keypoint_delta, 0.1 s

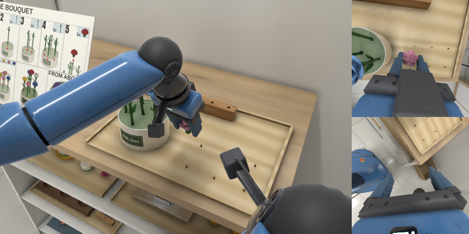R 110 391 215, 6 88 48, 79 -34 51, 94. L 24 435 514, 23 92 32, 82 -1 -57, 39. Base. Camera 1375, 0 62 78, 100 1 0

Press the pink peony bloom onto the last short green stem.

R500500500 L467473481466501524528500480 B500500500
